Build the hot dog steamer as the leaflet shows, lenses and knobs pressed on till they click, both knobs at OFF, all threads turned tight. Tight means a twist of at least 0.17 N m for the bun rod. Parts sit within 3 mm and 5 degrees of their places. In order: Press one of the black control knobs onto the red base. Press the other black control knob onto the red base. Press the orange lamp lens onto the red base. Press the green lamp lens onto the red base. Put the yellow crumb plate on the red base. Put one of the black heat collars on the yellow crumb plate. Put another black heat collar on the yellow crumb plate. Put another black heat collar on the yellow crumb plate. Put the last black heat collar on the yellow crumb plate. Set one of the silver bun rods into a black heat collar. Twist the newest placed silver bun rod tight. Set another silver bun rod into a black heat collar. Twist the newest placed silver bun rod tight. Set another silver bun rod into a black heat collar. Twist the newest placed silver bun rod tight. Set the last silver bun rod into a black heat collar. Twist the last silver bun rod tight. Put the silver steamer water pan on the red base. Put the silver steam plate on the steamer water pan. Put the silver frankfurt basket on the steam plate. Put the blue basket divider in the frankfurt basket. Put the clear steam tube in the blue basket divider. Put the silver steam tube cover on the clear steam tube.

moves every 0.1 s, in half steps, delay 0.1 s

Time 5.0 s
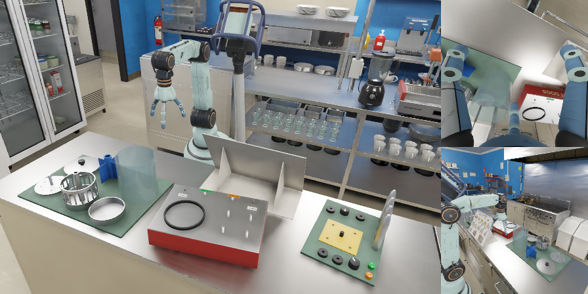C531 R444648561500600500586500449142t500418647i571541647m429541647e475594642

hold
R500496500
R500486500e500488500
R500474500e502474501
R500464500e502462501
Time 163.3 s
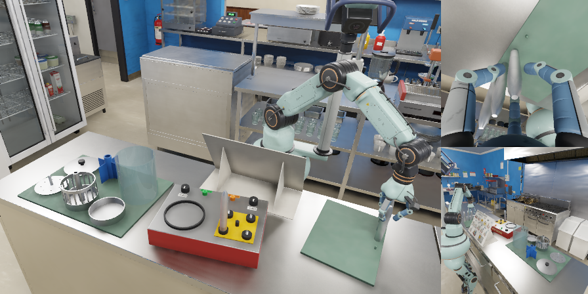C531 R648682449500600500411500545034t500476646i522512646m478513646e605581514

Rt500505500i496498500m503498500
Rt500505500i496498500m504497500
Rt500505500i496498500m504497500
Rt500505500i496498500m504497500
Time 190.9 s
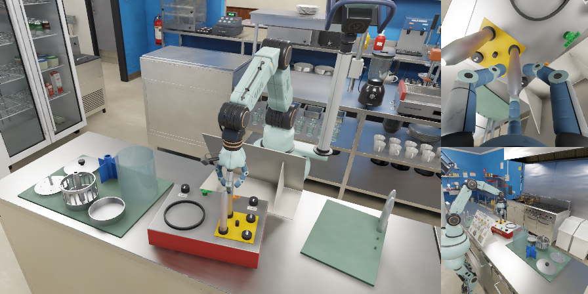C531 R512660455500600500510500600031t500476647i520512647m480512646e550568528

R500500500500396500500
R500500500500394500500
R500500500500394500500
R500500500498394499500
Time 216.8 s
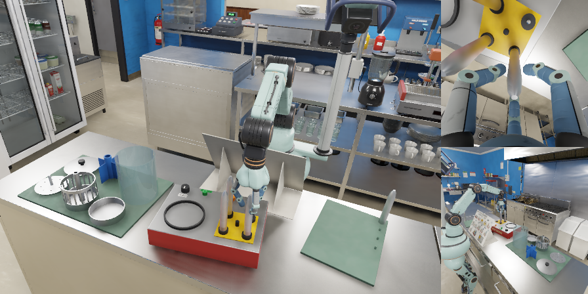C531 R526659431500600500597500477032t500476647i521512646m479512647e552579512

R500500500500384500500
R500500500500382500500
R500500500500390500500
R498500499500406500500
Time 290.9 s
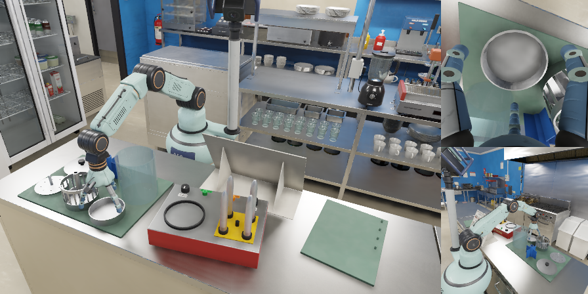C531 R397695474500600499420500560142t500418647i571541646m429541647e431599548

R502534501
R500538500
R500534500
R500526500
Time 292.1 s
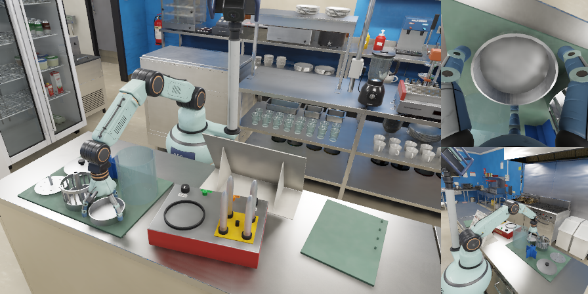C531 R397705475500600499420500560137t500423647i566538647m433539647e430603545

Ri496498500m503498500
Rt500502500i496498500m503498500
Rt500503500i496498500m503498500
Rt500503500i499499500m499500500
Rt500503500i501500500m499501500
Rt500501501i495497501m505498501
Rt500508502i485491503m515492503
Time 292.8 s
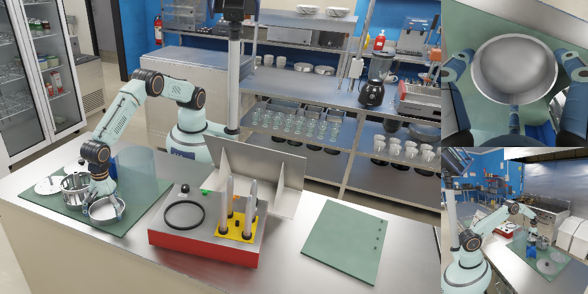C531 R397705475500600499420500560129t500429647i562536647m435537647e430603545

Rt500516502i477486502m523486503
R500494500t500518501i475486501m525486502
R500480500t500518502i476487501
R506468495502496501500
R517466482502490501500
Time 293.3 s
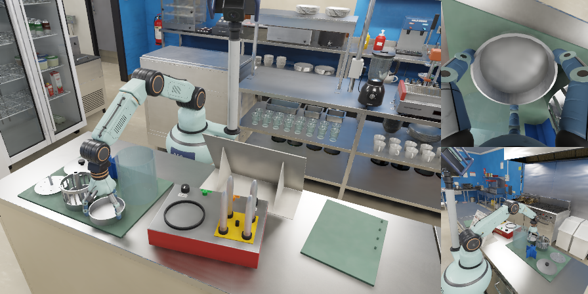C531 R397703475500600499420500560124t500430647i560534647m438535647e430602546

R536464469500482500500
R554458457500476500500
R572454455500478500500
R581454463500484500500
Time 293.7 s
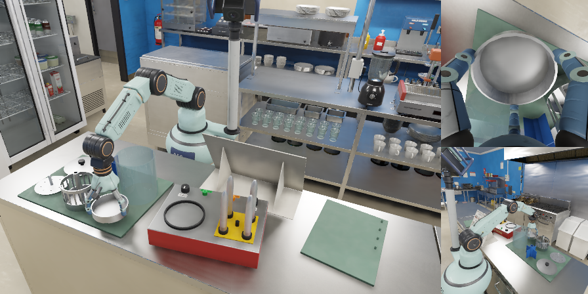C531 R404695468499600500413500549124t500430648i560534647m438535647e435602544

R587454472
R590454482
R593458488
R596462491
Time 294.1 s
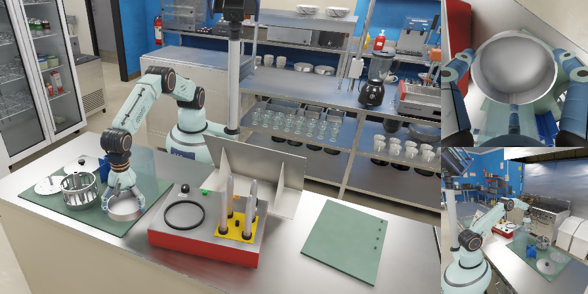C531 R423685462499600500410499543124t500430648i560534647m438535647e445598543

R601466491501502498500
R601476491
R602488490500502500500
R601498491500502500500
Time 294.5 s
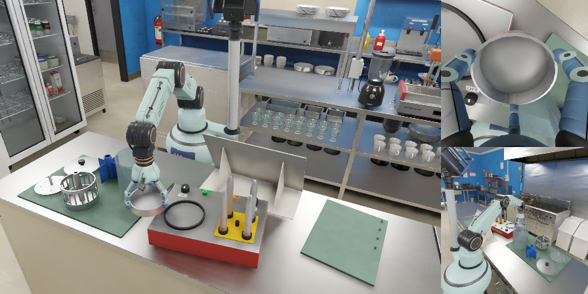C531 R444678460499600500410500544124t500430648i560534647m438535647e455594544

R601502491499502497500
R595508492499502497500
R575508493
R554506496
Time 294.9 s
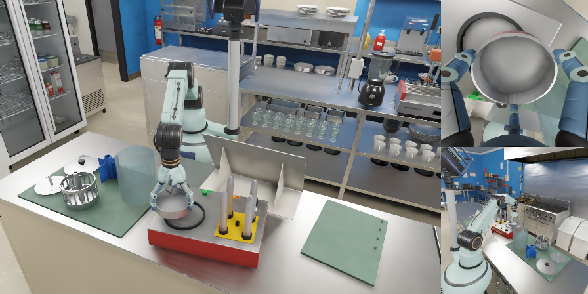C531 R465679458500600500411500545124t500430648i560534647m438535647e465594543

R531504497
hold
hold
Rm524486502
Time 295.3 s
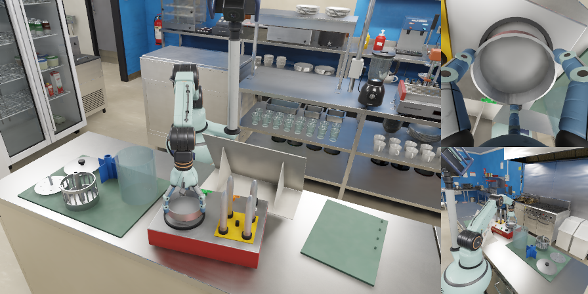C531 R473680457500600500411500545124t500430648i560534647m438535647e468596542

hold
R499504494
R497510486
R496516485
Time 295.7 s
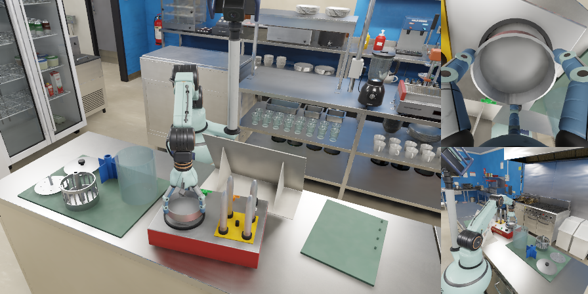C531 R473681456500600500411500545124t500430648i560534647m438535647e468596541

R498518492
R499518497
R500518500
R499514502
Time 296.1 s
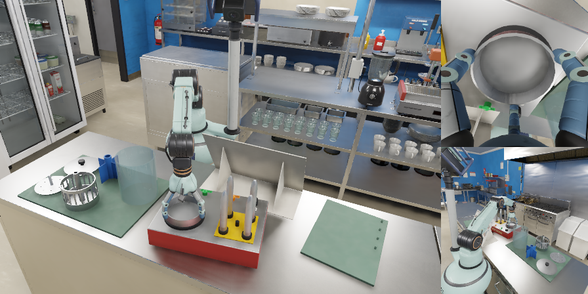C531 R473685455500600500411500545124t500430648i560534647m438535647e468600539

hold
R500500500
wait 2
Rt500509501i488493502m512493502
Rt500501500i500500501m500500501
Rt500498500i502501500m498501500
Rt500496500i503502500m497502500
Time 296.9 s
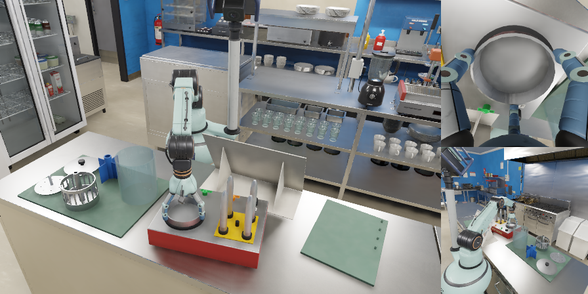C531 R473686455500600499411500545127t500429647i562535647m436536647e468600539

Rt500490500i508505500m494504500
Rm494504500
Rt500495499m497502499
hold
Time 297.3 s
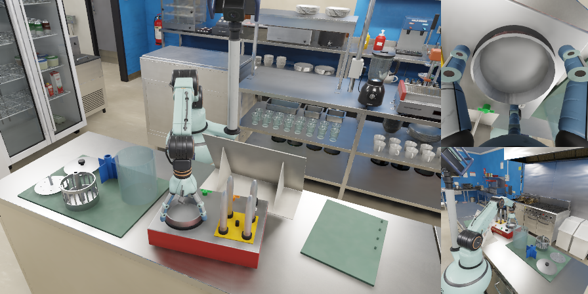C531 R473686455500600500411500545142t500419647i570540647m429540647e468600539

hold
hold
R500492500
R500478500i500500499
R500470500
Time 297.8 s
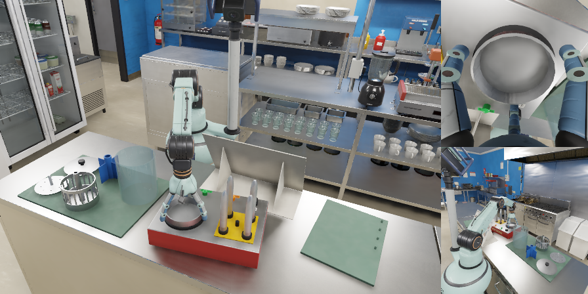C531 R473686455500600500411500545142t500419646i570540647m430540646e468600539

R500470500
R500478500
R500490500
hold
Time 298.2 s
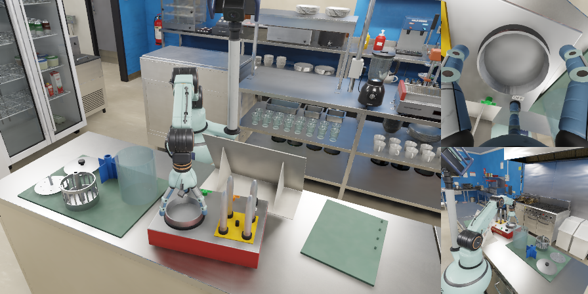C531 R473680455500600499411500545142t500419646i570540646m430540646e468598540

hold
R500492500500506500500t500513500i489494500m511494500
R500486500500516500500
R500490500500534500500t500511500i490494500m510495500
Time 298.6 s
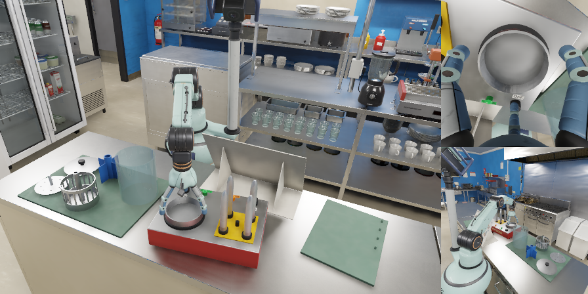C531 R473679455500600500412500547139t500422647i567538647m433538647e468598540

R500500500500550500500t500506500i490494500m510495500
R500504500502550501500t500505500i489494500m510494500
R500504500502540501500t500505500i489494500m510494500
R500504500500520500500t500506500i490494500m510494500
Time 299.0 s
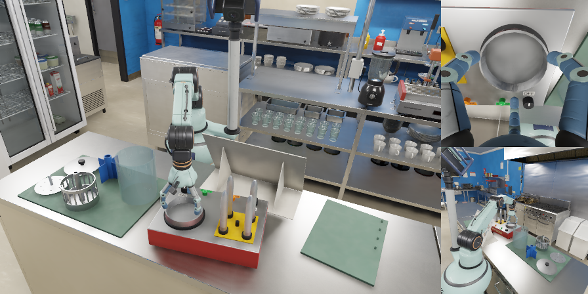C531 R473678455500600500430500572108t500435647i552530647m447530647e468598540

R500502500t500507500i489494500m510494500
Rt500508500i489494500m510494500
R500500500500500500500t500509500i490494500m510494500
Rt500509500i490494500m511494500
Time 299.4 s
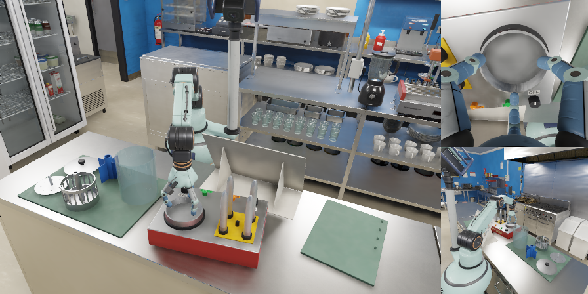C531 R473678455500600500437500578083t500444647i540523647m459523647e468598540

Rt500509500i489494500m511494500
Rt500511500i489494500m511494500
Rt500512500i489494500m511494500
Rt500512500i495497500m505497500
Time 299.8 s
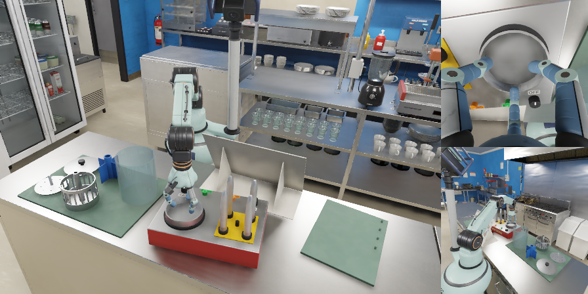C531 R473678455500600500437500578056t500456647i527516647m472516647e468598540

Rt500513500i496498500m505497500 B500499500
Rt500513500 B499493499
R500500500t500503499i494497498m506497498 B498485499
Rt500501500i499499500m501499500 B498479498
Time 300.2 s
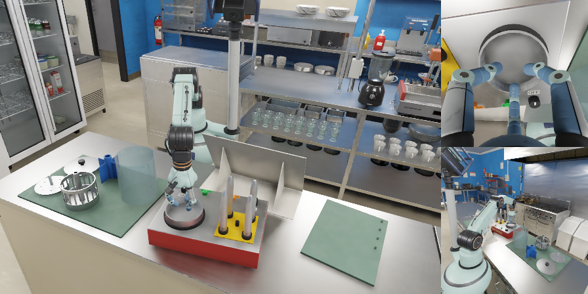C531 R472679455500600500437500578035t500472647i521512647m479512647e467598541

Rt500505498i495497498m505497498 B498477498
Rt500512496i489494495m511494495 B498482498
Rt500502500i502501500m498501500 B499491499
Rt500498502i506503502m495503502
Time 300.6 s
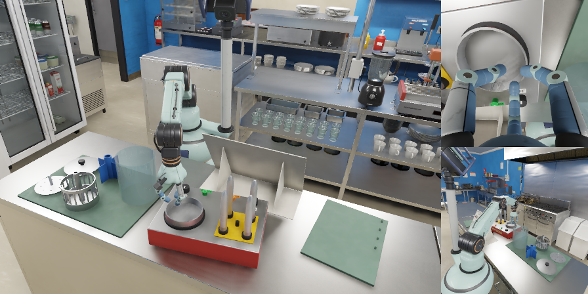C531 R462678460500600500438500578021t500479645i514508644m485508644e459598545

Ri507504503
hold
hold
hold
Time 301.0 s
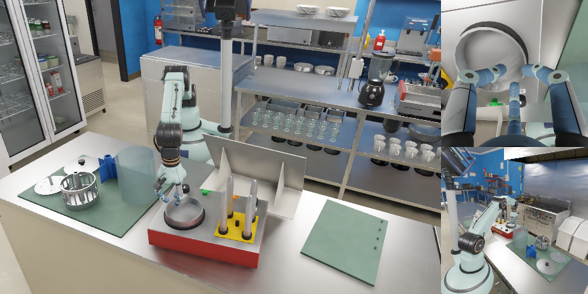C531 R463679460500600500438500578029t500477647i519511646m481511646e459598545

hold
hold
R483498503
R463494508500502500500
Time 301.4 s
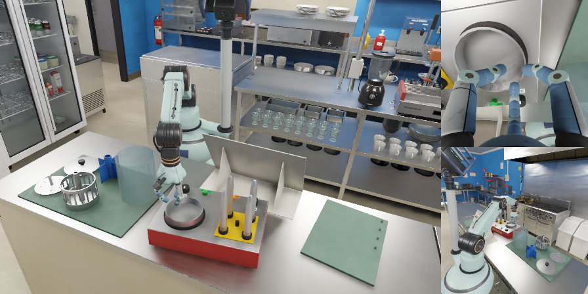C531 R463679460500600500438500578029t500477647i519511646m481511646e459598545

R436488512500504500500
R417484516500504500500
R406484520500504500500
R399482520500504500500
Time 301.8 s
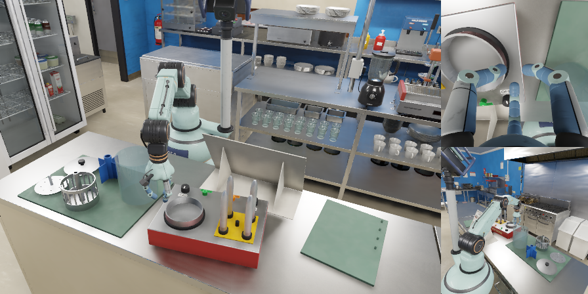C531 R450676462500600500439500580029t500477647i519511646m481511646e453595547

R396484521500504500500
R396484521500506500500
R399484523
R398486525502504501500
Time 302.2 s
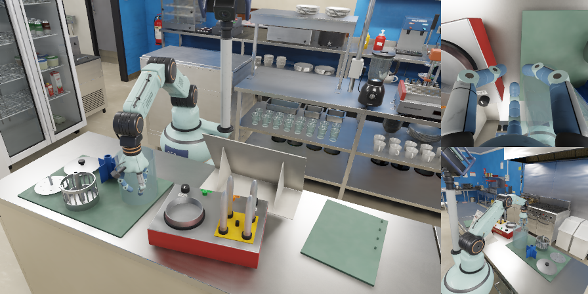C531 R428673467501600500442501582029t500477647i519511646m481511646e443592551

R400488526
R400488529499504502500
R400490533
R403492535
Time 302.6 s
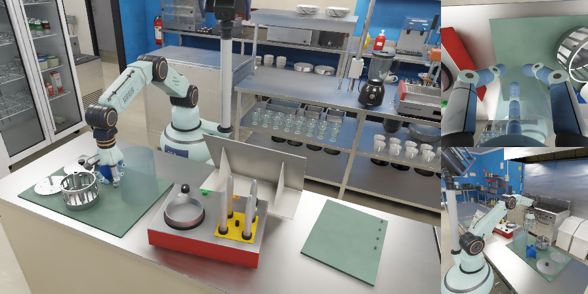C531 R406670472500600500445500583029t500477647i519511646m481511646e433591554

R404494538502502501500
R401496542
R401498542
R404500541
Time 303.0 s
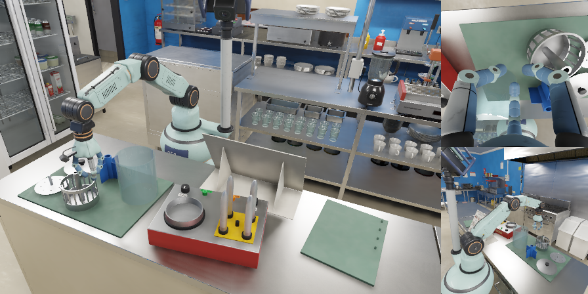C531 R385668481500600500446500584029t500477647i519511646m481511646e423591558

R406506542
R406510542
R408518546500498500500
R410524550
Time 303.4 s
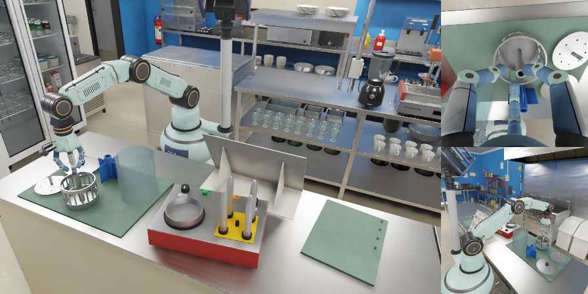C531 R364669490500600500446500584029t500477647i519511646m481511646e413595561

R415532551500496500500
R418542553499494502500
R419548554501494503500
R425546553502494501500
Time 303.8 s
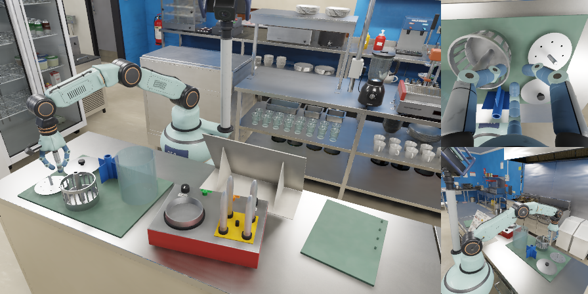C531 R345677501500600500443501582029t500477647i519511646m481511646e403600565

R429546551500492500500
R435542545499492502500
R452532535
R470522523500498500500
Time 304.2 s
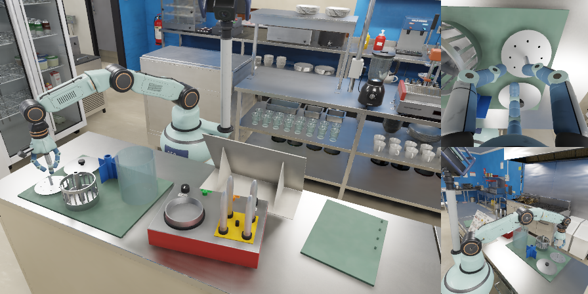C531 R329686512500600500439500579029t500477647i519511646m481511646e394608569

R485510511
hold
hold
hold
